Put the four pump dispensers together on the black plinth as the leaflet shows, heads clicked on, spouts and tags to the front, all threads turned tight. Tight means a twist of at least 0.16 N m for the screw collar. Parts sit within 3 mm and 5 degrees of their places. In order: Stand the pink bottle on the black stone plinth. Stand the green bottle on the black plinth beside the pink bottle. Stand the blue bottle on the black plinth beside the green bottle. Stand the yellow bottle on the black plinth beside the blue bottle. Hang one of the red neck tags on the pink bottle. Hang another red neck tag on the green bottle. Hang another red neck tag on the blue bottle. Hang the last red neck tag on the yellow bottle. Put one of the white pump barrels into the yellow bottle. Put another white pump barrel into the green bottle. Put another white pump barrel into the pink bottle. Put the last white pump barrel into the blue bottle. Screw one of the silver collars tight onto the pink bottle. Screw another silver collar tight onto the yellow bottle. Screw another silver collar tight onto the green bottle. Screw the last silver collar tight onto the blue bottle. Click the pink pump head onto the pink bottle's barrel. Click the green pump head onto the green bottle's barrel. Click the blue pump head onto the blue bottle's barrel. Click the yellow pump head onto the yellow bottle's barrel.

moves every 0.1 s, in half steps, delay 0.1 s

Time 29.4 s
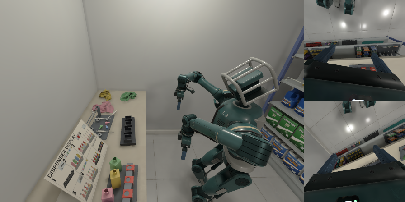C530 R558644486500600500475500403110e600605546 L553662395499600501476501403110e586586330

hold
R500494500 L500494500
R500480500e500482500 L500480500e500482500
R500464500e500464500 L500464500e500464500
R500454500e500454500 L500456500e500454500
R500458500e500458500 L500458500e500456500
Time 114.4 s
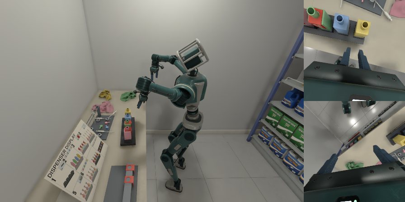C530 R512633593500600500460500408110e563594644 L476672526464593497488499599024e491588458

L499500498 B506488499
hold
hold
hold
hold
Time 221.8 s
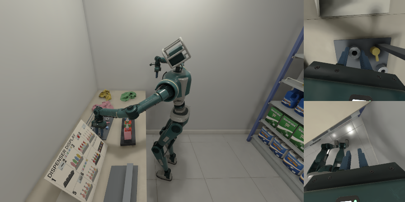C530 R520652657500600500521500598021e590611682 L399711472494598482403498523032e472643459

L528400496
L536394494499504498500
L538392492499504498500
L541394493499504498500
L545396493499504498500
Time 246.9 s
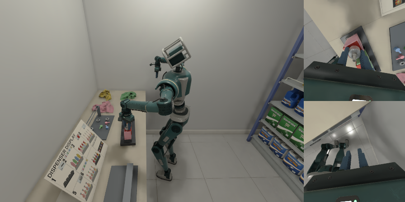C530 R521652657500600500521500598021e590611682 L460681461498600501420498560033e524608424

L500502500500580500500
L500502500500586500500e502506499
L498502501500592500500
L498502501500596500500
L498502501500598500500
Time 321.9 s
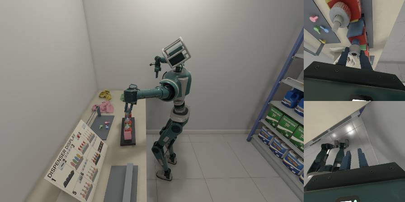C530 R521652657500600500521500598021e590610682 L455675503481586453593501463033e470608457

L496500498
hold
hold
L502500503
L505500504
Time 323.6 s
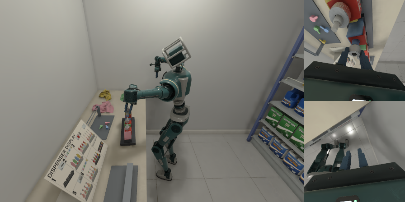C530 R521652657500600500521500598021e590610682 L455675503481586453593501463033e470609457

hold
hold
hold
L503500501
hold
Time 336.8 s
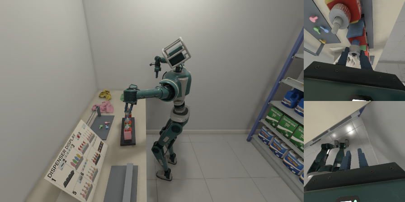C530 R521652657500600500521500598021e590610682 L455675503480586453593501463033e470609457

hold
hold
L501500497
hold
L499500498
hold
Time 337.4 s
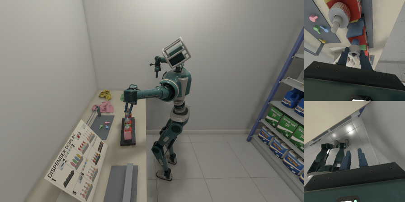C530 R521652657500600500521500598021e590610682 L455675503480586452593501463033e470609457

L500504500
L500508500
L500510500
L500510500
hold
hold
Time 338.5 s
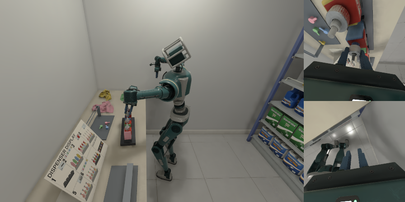C530 R521652657500600500521500598021e590610682 L455678503480586453593502463033e470610457

L498506501500530500500
L497504499500556500500e521498473
L497504499502568499500
L498504501500566500500
L500504500500544500500
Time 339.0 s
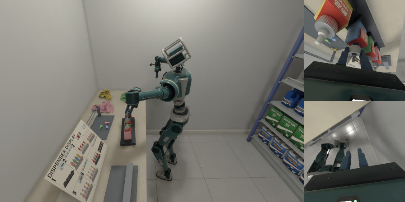C530 R521652657500600500521500598021e590610682 L454679503463586464572502431033e473610452

hold
hold
hold
L500502500500500500513
hold
hold
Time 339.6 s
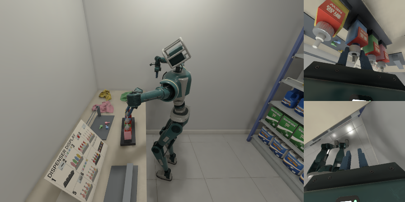C530 R521652657500600500521500598021e590610682 L454679503458585469562502422033e476611448

hold
L502500499503484498500
L501500497506454494500
L501498497507430493500e475488535
L502500499507420493500
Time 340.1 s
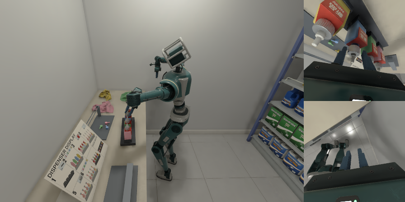C530 R521652657500600500521500598021e590610682 L454679503465587465573502432046e475611450

L503500501510414496500
L504502500512410497500
L503502501513406499500
L503502501513402501500e507504488
L503502501512400504500
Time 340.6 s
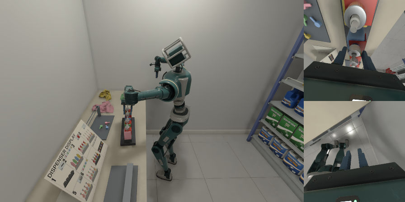C530 R521652657500600500521500598021e590610682 L455679503501592460600501505046e472611454

L503502501513398506500
L503502501513394509500
L501502502509392511500e533506462
L502502503508392512500
L500502504504394514500
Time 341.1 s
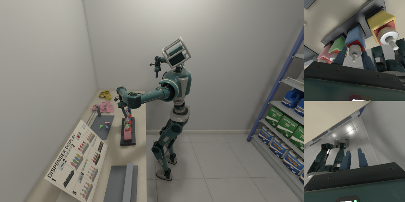C530 R521652657500600500521500598021e590610682 L455680503524596486553499585046e477613447

L501502502501394513500
L500502500500394514500
L498502501497394514500
L498502501494396513500
L498502501492400510500
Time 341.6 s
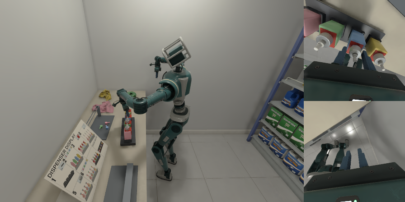C530 R521652657500600500521500598021e590610682 L455680504515598509460498591046e488617437

L498500501491402508500
L498500501490406506500
L500500500489410505500
L500502500489416502500e494492506
L500502500491422501500
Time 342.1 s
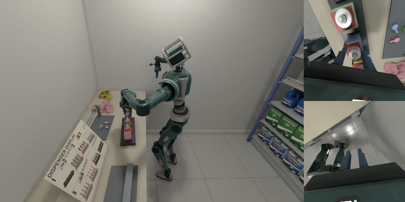C530 R521652657500600500521500598021e590610682 L455680504501600507404499527046e491618435

L499500498493440500483
L502500499496470500500
L500500500
L500500500500500500500
hold
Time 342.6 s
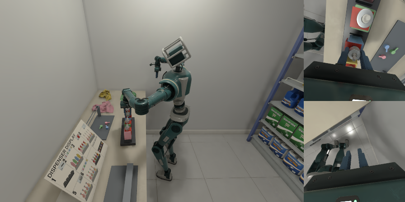C530 R521652657500600500521500598021e590610682 L455680504499600502401499485033e489617436

L500500500500500500495
L500500500500518500500
L500500500500548500500
L500502500500572500500
L500502500500584500500
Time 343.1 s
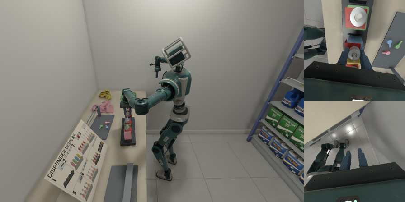C530 R521652657500600500521500598021e590610682 L455680504499600502400499508033e489617436

L500502500500590500500
Re502500499 L500502500500594500500e498494501
L500502500500600500500
L500502500500604500500
L503502501500606500500
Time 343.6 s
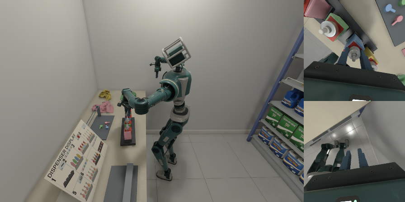C530 R521652657500600500521500598021e591610682 L455680504499600502441498581033e489616437

L503502501500608500500
L502502499500610500500
L500504500501612497500
L500504500501612497500e499494503
L502502499500612500500
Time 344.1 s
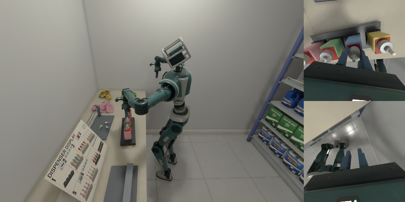C530 R521652657500600500521500598021e590610682 L455680504499600501536499593033e489617437

L503502501500612500500
L502502499500612500500
L502504499501610497500
L502502499501608497500
L503502501499604498500
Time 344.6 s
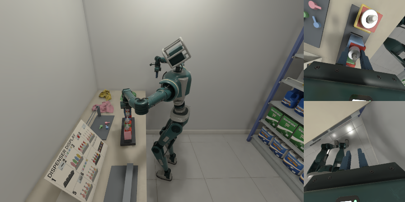C530 R521652657500600500521500598021e590610682 L455681504499600502598501519033e489617437

L503502501499602498500e499492503
L501502502499598498500
L500502500499594498500
L502502499502588499500
L502502499502582499500
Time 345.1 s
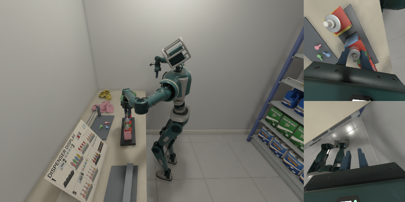C530 R521652657500600500521500598021e590610682 L455681504498600502576502435033e489616437

L500502500499562498500
L500502500499532498500
hold
L500502500500500500500
L500502500
hold
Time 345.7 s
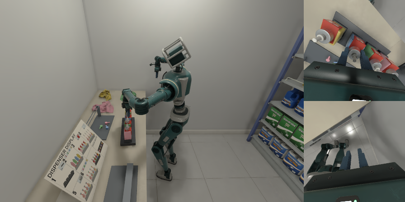C530 R521652657500600500521500598021e590610682 L455681504499600502548503412033e489617437

L500502500500500500513
hold
hold
hold
L500498500500498500500
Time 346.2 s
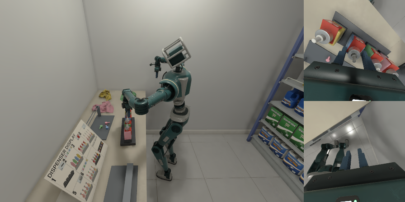C530 R521652657500600500521500598021e590610682 L455681504499600502548502412046e489617437

L500498500500476500500
L499498498500446500500
L499500498500424500500
L500500500500414500500
L500498500500410500500
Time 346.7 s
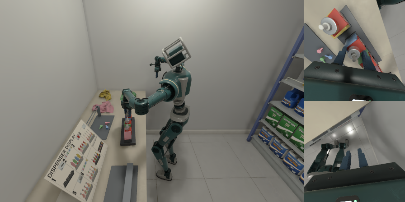C530 R521652657500600500521500598021e590610682 L455681504499600502579502439046e489617437

L500500500500406500500e499494503
L500500500500400500500
L500500500500396500500
L500500500502392499500
L500500500500390500500
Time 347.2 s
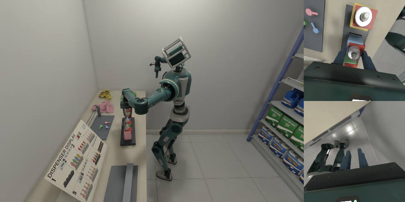C530 R521652657500600500521500598021e590610682 L455681504499600501597500524046e489616437

L500500500500390500500
L500500500500390500500e501494502
Re498506501 L500500500500388500500
L500500500500386500500
L501500502500388500500
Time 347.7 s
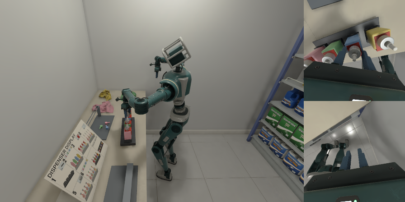C530 R521652657500600500521500598021e590610682 L455681504499600502530498595046e489616437

L500500500500390500500
L500500500500390500500
L500502500500392500500
L500500500500396500500e501494502
L500500500500400500500
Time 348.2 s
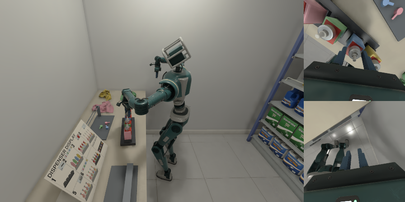C530 R521652657500600500521500598021e590610682 L455681504499600502436498577046e489617437

L500498500500404500500
L500500500502408499500
L500500500502412499500
L500500500500420500482
L500500500500444500500
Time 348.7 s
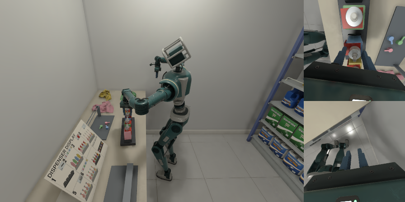C530 R521652657500600500521500598021e590610682 L455681504499600503400499503046e489617436

L500500500500476500500
hold
hold
L500500500500524500500
L500502500500554500500
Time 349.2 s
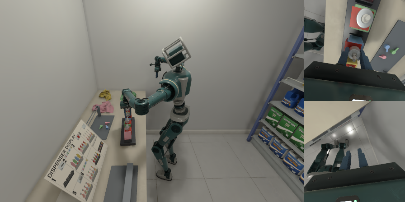C530 R521652657500600500521500598021e590610682 L455681504499600503401499487032e489617436

L500502500500576500500
L500502500500584500500
L500502500500590500500e499494503
L500502500500596500500
L500502500500602500500
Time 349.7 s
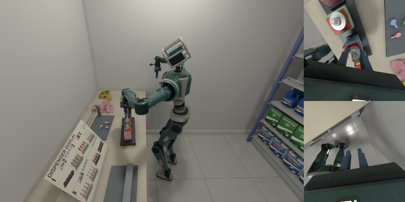C530 R521652657500600500521500598021e590610682 L455681504500600502417498556032e489617436

L503502501500604500500
L503502501500606500500
L502502499500608500500
L500502500500610500500
L500504500500612500500e503494501
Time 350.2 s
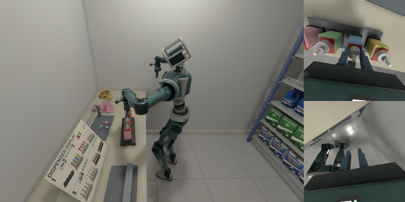C530 R521652657500600500521500598021e590610682 L455681504499600501499499600032e489617437

L500504500502614499500
L500502500502612499500
L502502499500612500500
L502502499500612500500
L502502499500610500500
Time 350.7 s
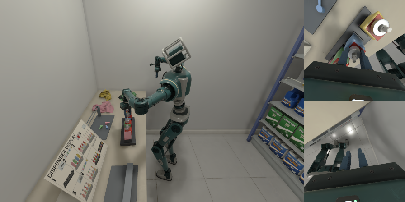C530 R521652657500600500521500598021e590610682 L455681504499600501585500552032e489617437

L500502500499606498500
L500502500499604498500e500496500
L502502499499602498500
L502502499500596500500
L502502499500592500500
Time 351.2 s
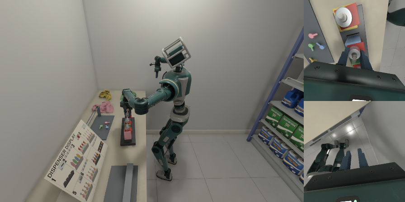C530 R521652657500600500521500598021e590610682 L455681504498600501592502460032e489617437

L502502499499586498500
L501502502499580498500
L501502502499556498500
L502502499499526498500
hold
